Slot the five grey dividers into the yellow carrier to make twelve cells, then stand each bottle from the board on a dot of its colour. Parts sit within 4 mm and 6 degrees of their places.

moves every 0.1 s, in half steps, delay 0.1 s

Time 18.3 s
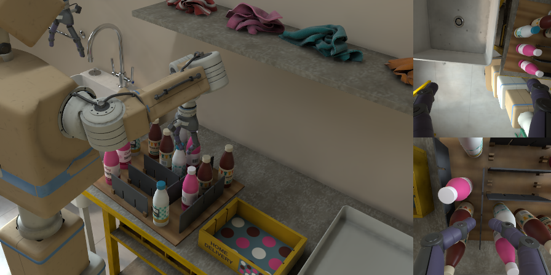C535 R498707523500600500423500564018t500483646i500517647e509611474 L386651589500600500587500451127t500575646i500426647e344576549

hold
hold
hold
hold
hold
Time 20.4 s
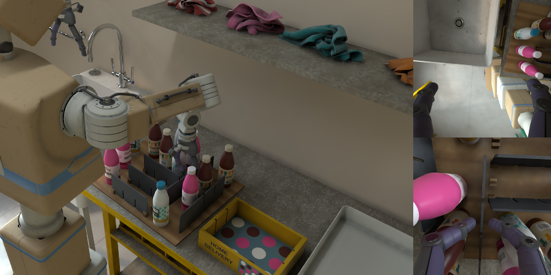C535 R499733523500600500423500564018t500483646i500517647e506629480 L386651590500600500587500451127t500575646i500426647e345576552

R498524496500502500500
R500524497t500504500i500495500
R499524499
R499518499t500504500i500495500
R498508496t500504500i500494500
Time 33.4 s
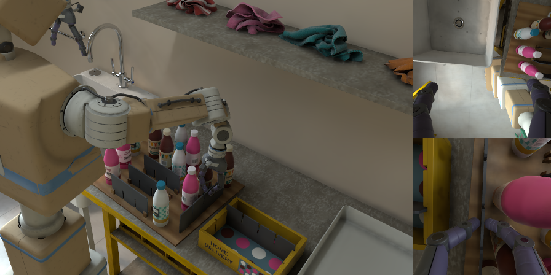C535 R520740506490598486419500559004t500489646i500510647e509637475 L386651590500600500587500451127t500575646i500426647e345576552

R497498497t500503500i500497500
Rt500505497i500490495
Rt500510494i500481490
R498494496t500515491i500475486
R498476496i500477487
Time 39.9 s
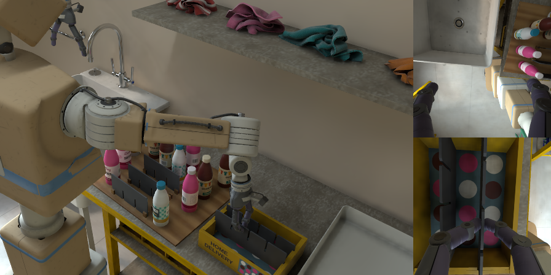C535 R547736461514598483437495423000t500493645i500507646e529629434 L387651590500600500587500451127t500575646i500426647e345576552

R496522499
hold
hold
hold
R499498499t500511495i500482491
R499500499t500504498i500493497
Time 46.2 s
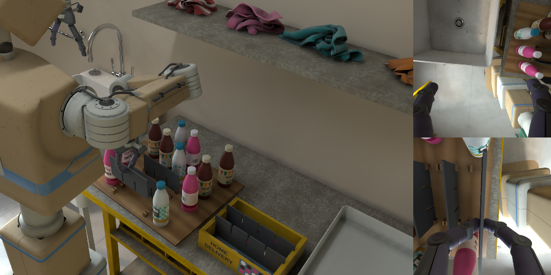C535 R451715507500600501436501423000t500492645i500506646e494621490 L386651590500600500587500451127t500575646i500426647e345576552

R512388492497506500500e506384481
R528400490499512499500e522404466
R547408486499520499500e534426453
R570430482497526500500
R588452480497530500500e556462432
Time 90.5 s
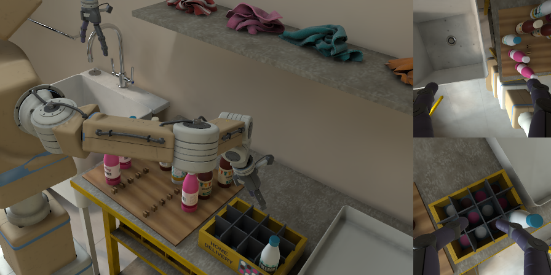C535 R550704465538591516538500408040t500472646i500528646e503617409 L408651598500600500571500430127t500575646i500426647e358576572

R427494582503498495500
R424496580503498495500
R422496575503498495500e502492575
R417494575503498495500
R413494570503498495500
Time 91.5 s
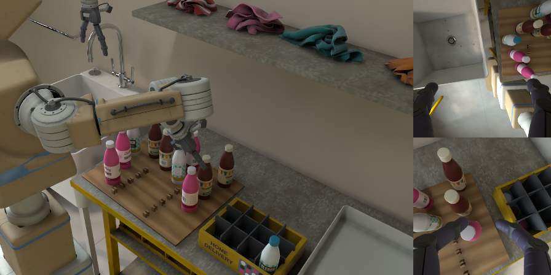C535 R508703503546586521542500409040t500472646i500528646e500614447 L407651598500600500571500430127t500575646i500426647e358576572

R473524513501500498500
R490510502
R497500496
hold
hold
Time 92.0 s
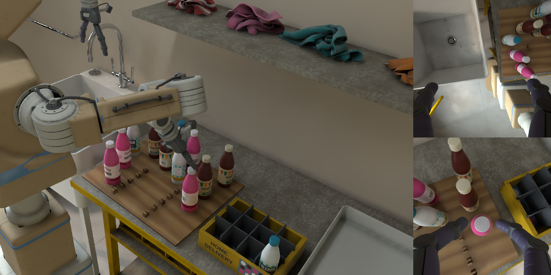C535 R504708506547586522542500409040t500472646i500528646e497618456 L407651598500600500571500430127t500575646i500426647e358576572

hold
R499496497
R502498496
hold
R500498496
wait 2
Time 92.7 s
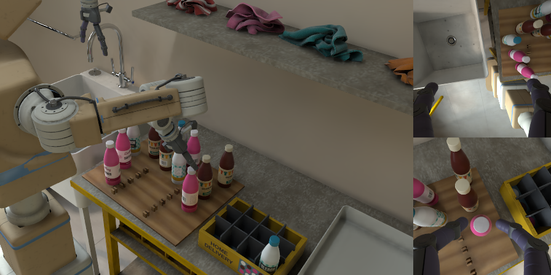C535 R504708506547586521542500409040t500472646i500528646e497618455 L407651598500600500571500430127t500575646i500426647e358576572

R496508498
R496520498
R498526499
R498526499t500506500i500496500
R496522498
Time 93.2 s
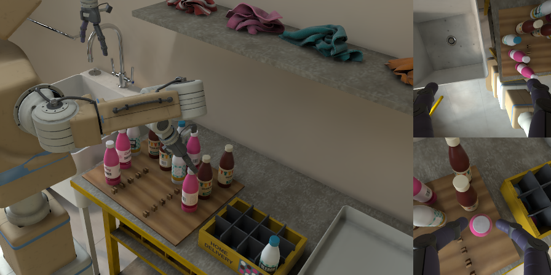C535 R504712506547586521542500409040t500472646i500528646e497621456 L407651598500600500571500430127t500575646i500426647e358576572

R496518498t500506500i500496500
R496510498t500506500i500496500
Rt500506500i500496500
Rt500500499i500496500
Rt500502499i500499500
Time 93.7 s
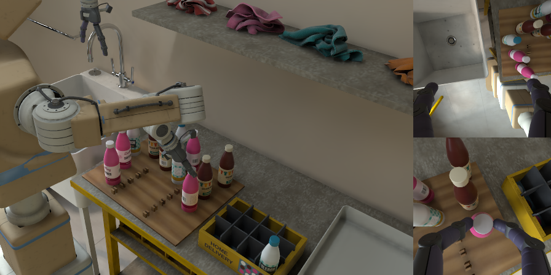C535 R504716506547586521542500409026t500480647i500523646e497624456 L407651598500600500571500430127t500575646i500426647e358576572

Rt500510496i500487496
Rt500519493i500477491
Rt500523490i500470486
Rt500521491i500470486
R496494498i500469485
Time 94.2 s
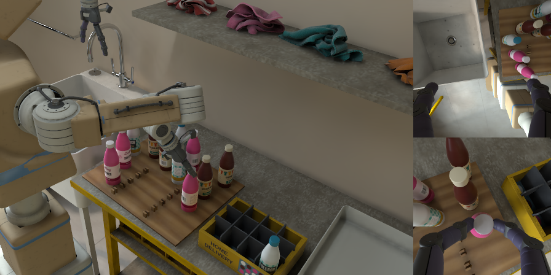C535 R504716506547586521542500409022t500483645i500521646e497624456 L407651598500600500571500430127t500575646i500426647e358576572

R497486496
R499474497
R502452496
R507432495
R520422488500502500500e506442479
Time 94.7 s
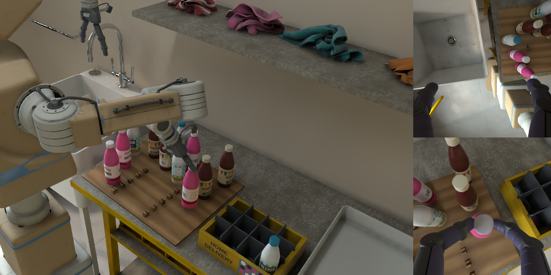C535 R505707505547586522542500409022t500483645i500521646e498618454 L407651598500600500571500430127t500575646i500426647e358576572

R535420480e506430465
R554428469500502500500e512444445
R569440461500504500500e517468430
R580452453e516480423
R583460450501504498500e515494422
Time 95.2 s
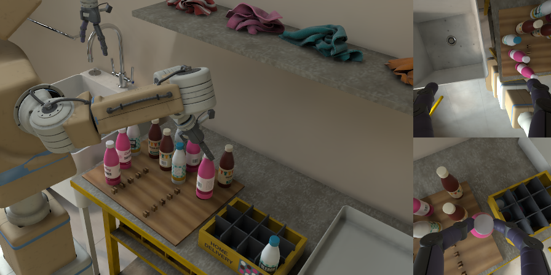C535 R519691498547586521540500408022t500483645i500521646e501606442 L407651598500600500571500430127t500575646i500426647e358576572

R582462448501504498500
R582462445498504499500
R579462441500504500500
R574460441501504498500
R573460436499504497500
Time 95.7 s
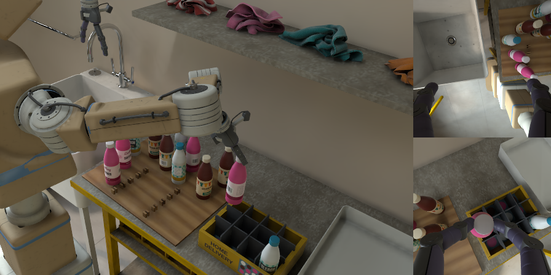C535 R544681481548586519536501407022t500483645i500521646e503605417 L408651598500600500571500430127t500575646i500426647e358576572

R572460433498504499500
R568460431500504500500
R566460430501504498500
R561462428499504497500
R557462428499504497500
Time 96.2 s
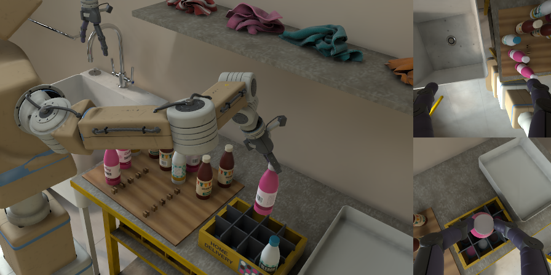C535 R564672462548586518533501406022t500483645i500521646e501605405 L408651598500600500571500430127t500575646i500426647e358576572

R548466432500504500500
R539470441500504500500
R526478457
R512484477499502497500
R503490490
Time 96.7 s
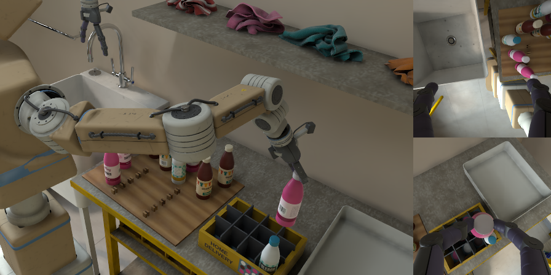C535 R574666448549586516531501405022t500483645i500521646e500605401 L408651598500600500571500430127t500575646i500426647e358576572

hold
R496494500
hold
R496496500
R496506500
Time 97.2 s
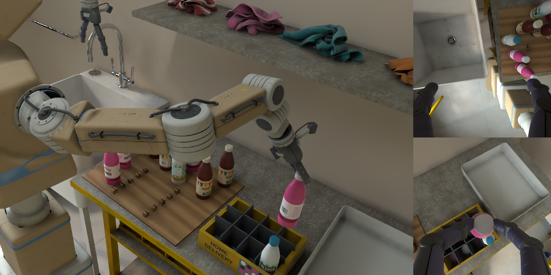C535 R575666448549586516531500405022t500483645i500521646e500605401 L408651598500600500571500430127t500575646i500426647e358576572

R496518500
R495540497e504510504
R496562498
R496574498
R496578498
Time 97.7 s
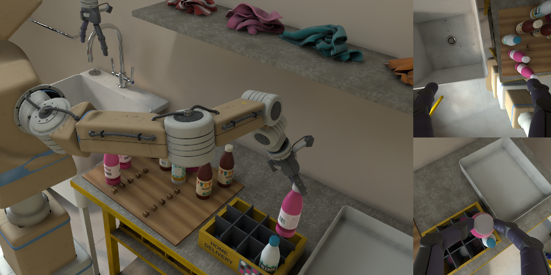C535 R575678447549586516530500405022t500483645i500521646e500608401 L408651598500600500571500430127t500575646i500426647e358576572

R495572497
R496562500
R496552500
R494548499
R494550499
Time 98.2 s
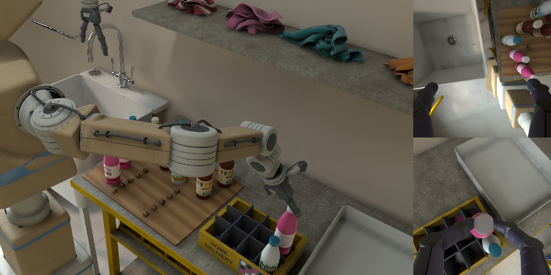C535 R575697447549586516530500405022t500483645i500521646e502616402 L408651598500600500571500430127t500575646i500426647e357576572

R496556500
R496558500
R496552500
R496536500
R496520498t500515494i500475489
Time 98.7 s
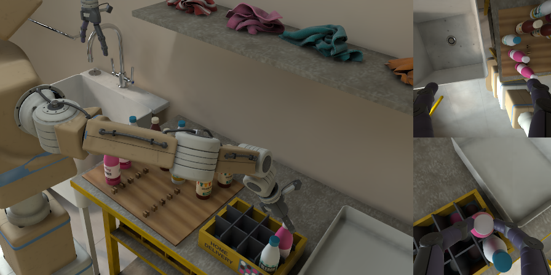C535 R575714447549586516531500405022t500483645i500521646e503623406 L408651598500600500571500430127t500575646i500426647e358576572

R496508500t500505498i500491497
R496502500t500499500i500501500
Rt500497500i500503500
Rt500496500i500505500
Rt500491500i500508500
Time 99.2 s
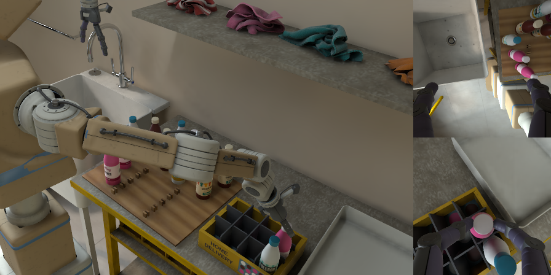C535 R575716447549586516531500405027t500479646i500523646e503625407 L407651598500600500571500430127t500575646i500426647e358576572

Rt500490500i500505500
Rt500492500i500502500
Rt500498500
R493494501t500501500
R493494501t500502500
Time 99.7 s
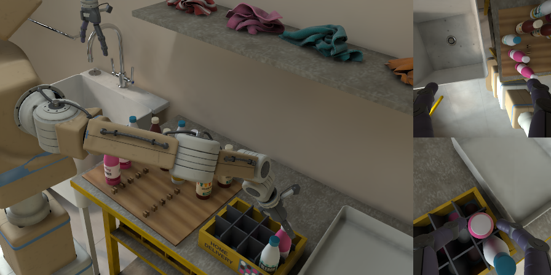C535 R575716447549586516531500405042t500470646i500528646e503625407 L408651598500600500571500430127t500575646i500426647e358576572

hold
R496494500
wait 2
R496470500
R490444506
R472434529501498498500
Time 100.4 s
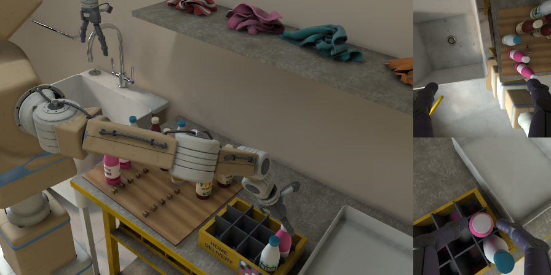C535 R575712448549585516531500405041t500471646i500528646e503624406 L408651598500600500571500430127t500575646i500426647e358576572

R454444551502498496500
R443466568501496494500
R436488578501496494500
R432496587503496495500
R432500582502496496500
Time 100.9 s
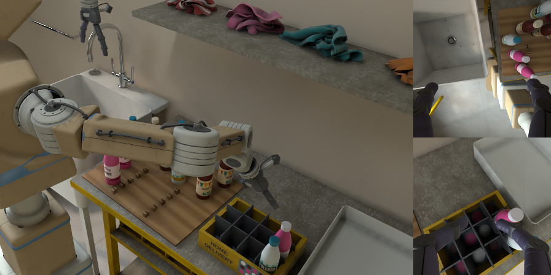C535 R561703465553583519533500406041t500471646i500528646e503619406 L407651598500600500571500430127t500575646i500426647e358576572

R432500582502496496500
R428498585503494495500
R429500583501496494500
R431500584501496494500
R432500582503496495500
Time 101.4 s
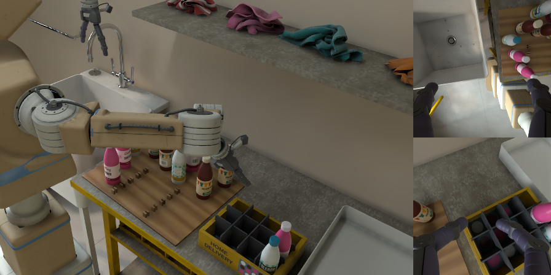C535 R543704488556580522537500407041t500471646i500528646e505620422 L407651598500600500571500430127t500575646i500426647e358576572

R433498580503496495500
R432498582503496495500
R432498582503496495500
R430500581503496495500e466506599
R434502577501496494500e461510595
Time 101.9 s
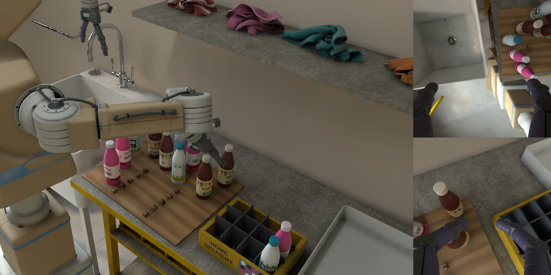C535 R525704511559576527541500409041t500471646i500528646e501622446 L407651598500600500571500430127t500575646i500426647e358576572

R452508556500496496500
R469516536501498498500
R485512517
R495502502
hold
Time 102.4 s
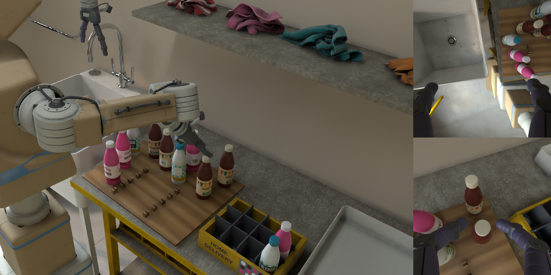C535 R516707523560575528543500409041t500471646i500528646e493626462 L407651598500600500571500430127t500575646i500426647e358576572

hold
hold
hold
R500498496
R503498495
hold
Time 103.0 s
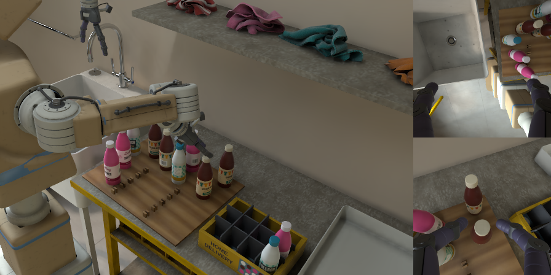C535 R516708523560575528543500410041t500471646i500528646e494626461 L407651598500600500571500430127t500575646i500426647e358576572

R499498497
hold
hold
R496508498
R496522498501498498500
R496528498
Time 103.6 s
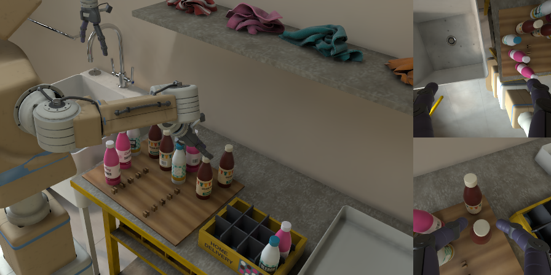C535 R516710523560574528543500410041t500471646i500528646e494626461 L407651598500600500571500430127t500575646i500426647e358576572

R496524498t500505500i500496500
R497522496
R496520498i500496500
Rt500504500i500496500
Rt500504500i500496500
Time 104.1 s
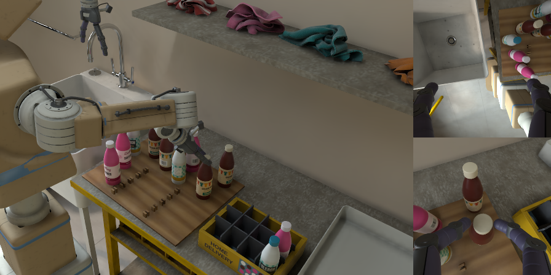C535 R516717523561574529543500410032t500476646i500524646e493631462 L407651598500600500571500430127t500575646i500426647e358576572

R497498496t500504500i500496500
Rt500504500i500496500
Rt500504500i500501500
Rt500507498i500489497
Rt500514494i500477491
Rt500520491i500467485
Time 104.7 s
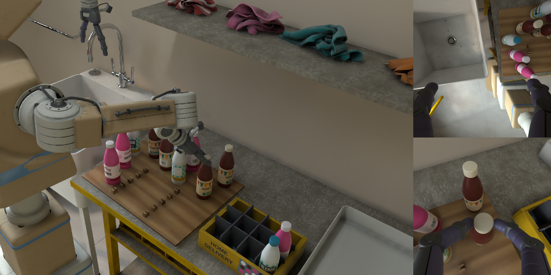C535 R516717523561574529543500410025t500481646i500523647e493631462 L407651598500600500571500430127t500575646i500426647e358576572

R496498498i500469486
Rt500520491i500469486
hold
hold
R499486497
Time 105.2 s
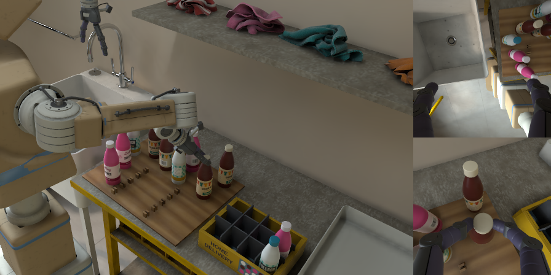C535 R516717523561574529543500410022t500482646i500520646e492631462 L407651598500600500571500430127t500575646i500426647e358576572

R499474497
R503452495
R508430488
R518420478
R530420468500502500500
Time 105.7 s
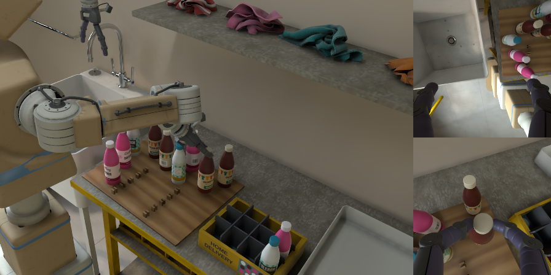C535 R517705521560574529544500410022t500482646i500520646e495626460 L407651598500600500571500430127t500575646i500426647e358576572

R545430455
R557440446500502500500
R565448437
R570456432500502500500
R571460430500504500500
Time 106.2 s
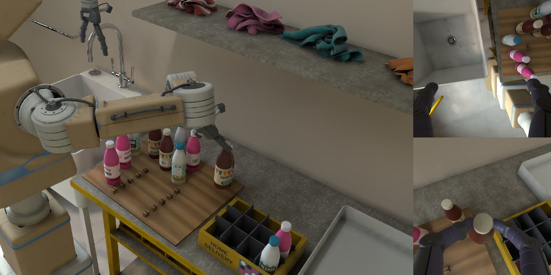C535 R533689507561574529542500409022t500482646i500520646e502615442 L407651598500600500571500430127t500575646i500426647e358576572

R570460432
R570460432501502498500e505486428
R570458432501502498500
R569458434500502500500
R569460434500502500500
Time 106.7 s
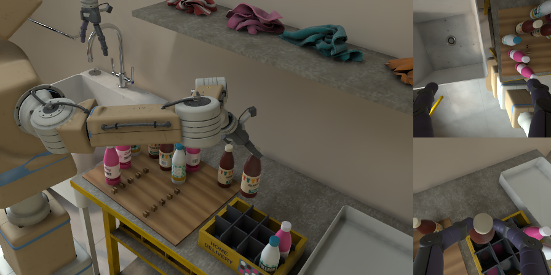C535 R555678487561574527540501408022t500482646i500520646e504611416 L408651598500600500571500430127t500575646i500426647e358576572

R567460433501504498500
R567458433
R566458435
R566458435500502500500
R558464442
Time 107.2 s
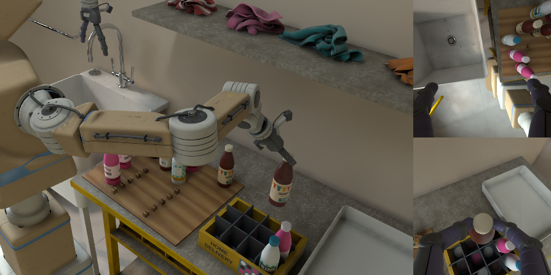C535 R573670470562574526539501408022t500482646i500520646e502611405 L408651598500600500571500430127t500575646i500426647e358576572

R548468453499502497500
R532474467499502497500
R517482479
R505488491
R497494496
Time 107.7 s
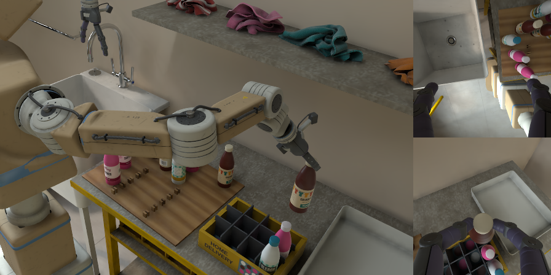C535 R584664460562574525537500407022t500482646i500520646e501610404 L408651598500600500571500430127t500575646i500426647e358576572

hold
hold
hold
R496494500
R496500500
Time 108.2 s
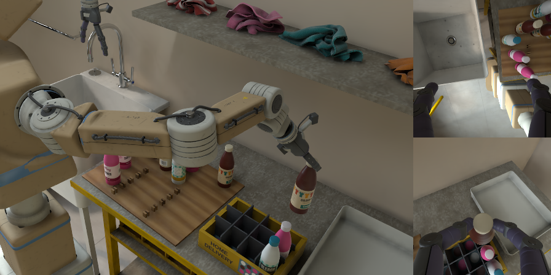C535 R584664460562574525537500407022t500482646i500520646e501610403 L408651598500600500571500430127t500575646i500426647e358576572

R496510500
R496530500
R496554500
R496572500
R494582499e507528513
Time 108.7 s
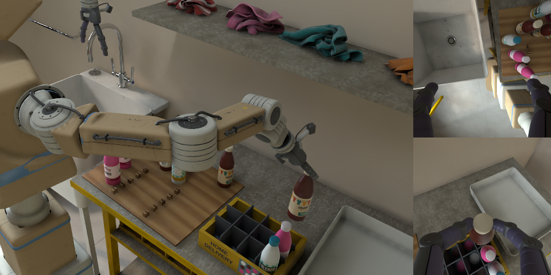C535 R585674460562574525537500407022t500482646i500520646e502613404 L408651598500600500571500430127t500575646i500426647e358576572

R494582499
R495572502
R494560499
R494552499
R494552499
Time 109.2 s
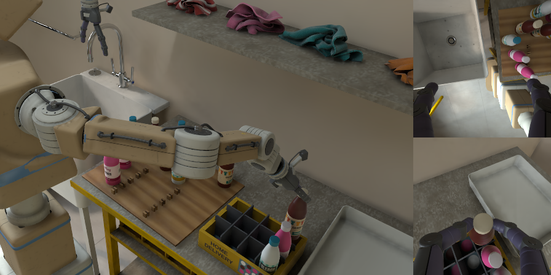C535 R585696460562574525537500407022t500482646i500520646e503620406 L408651598500600500571500430127t500575646i500426647e357577572

R496556500
R496556500
R496554498
R496544498
R494530499
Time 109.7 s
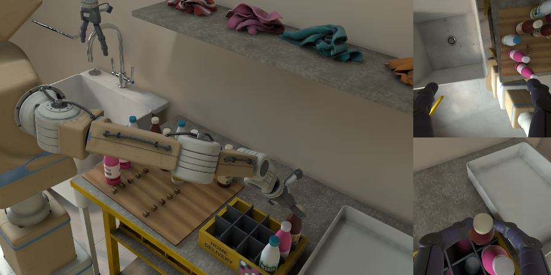C535 R585712460562574525537500407022t500482646i500520646e503629411 L408651598500600500571500430127t500575646i500426647e357577572

R494516499t500511496i500484494
R496506500t500500499i500499500
Rt500498500i500502500
R496498498t500496500i500504500
Rt500492500i500507500
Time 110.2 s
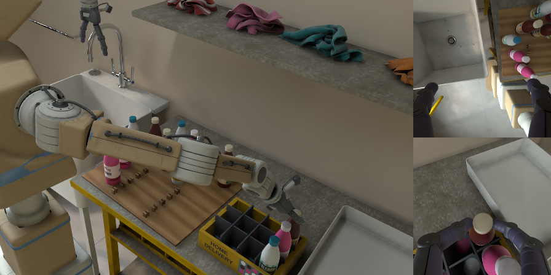C535 R584716460563574525537500407026t500479646i500522646e503632413 L407651598500600500571500430127t500575646i500426647e357576572

Rt500491500i500507500
R496496500t500494500i500504500
Rt500498500
hold
R493492501
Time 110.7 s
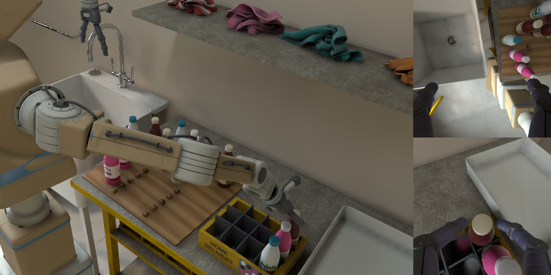C535 R584717460562574525537500407041t500471646i500528646e503632413 L407651598500600500571500430127t500575646i500426647e358577572

hold
hold
hold
R495470502
R492442507
R481430524500494500500
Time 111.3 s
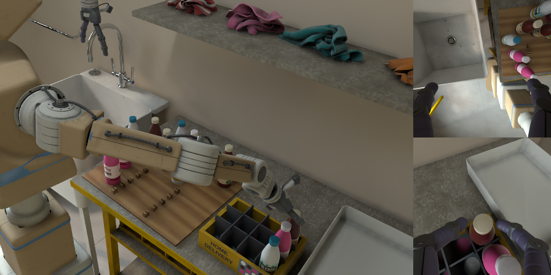C535 R584714461563574525537500407041t500471646i500528646e503631412 L408651598500600500571500430127t500575646i500426647e358577572

R468432546500490500500
R454456569500488500500
R447484583499486502500
R443496590499486502500
R443498590500486500500
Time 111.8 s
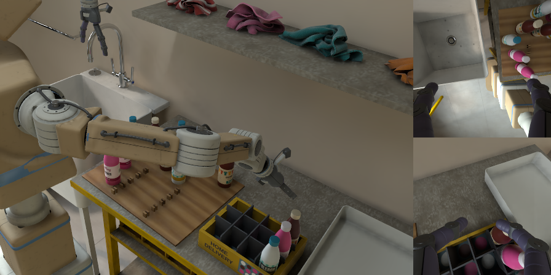C535 R575702475560574531546500411041t500471646i500528646e504624412 L407651598500600500571500430127t500575646i500426647e358577572

R443500590500484500500e504500554
R443498590500484500500e502496562
R444498588500486500500
R442498587500486500500
R442498589500484500500
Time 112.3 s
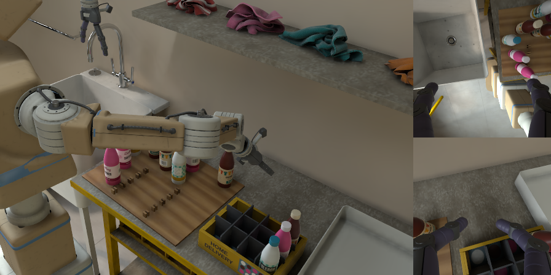C535 R561702500555574539557500418041t500471646i500528646e505623426 L408651598500600500571500430127t500575646i500426647e358577572

R444498588500484500500
R444498588500486500500
R444498588500486500500
R443500586500486500500
R446504580500486500500
